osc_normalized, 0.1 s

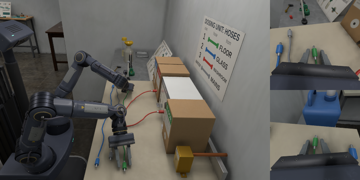R 525 -318 867, 17 -74 -65, -98 -22 0, 37. L 541 317 867, 23 72 -65, 95 -31 0, 37. Base. Camera 528 -839 1537, 5 86 -50, 100 -3 4

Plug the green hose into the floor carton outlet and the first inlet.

[0.000, 0.000, 0.000, 0.000, 0.000, 0.000, 1.00, 0.000, 0.000, 0.000, 0.000, 0.000, 0.000, 1.00, 0.000, 0.000, 0.000]
